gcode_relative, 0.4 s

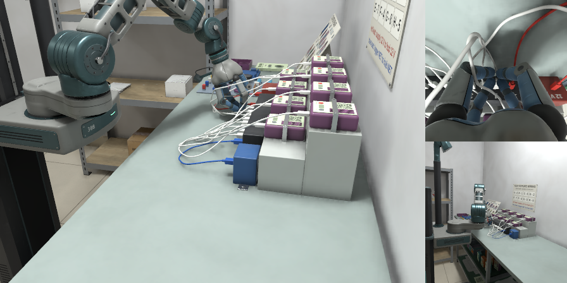R 500 344 847, 40 2 -92, 61 74 28, 12, tips 0 -16 155, 13 0 154, 0 15 154, -15 0 154. Base. Camera 743 -795 1276, -26 86 -44, 96 28 -1

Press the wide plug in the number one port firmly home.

G91 G1 X1.1 Y0.0 Z-4.0 A0.3 B0.4 C0.0 S21.7
M100 (thumb) 0.0 -7.3 3.3
M100 (index) 11.3 0.0 5.3
M100 (middle) 0.0 10.5 5.2
M100 (ring) -10.5 0.0 5.2
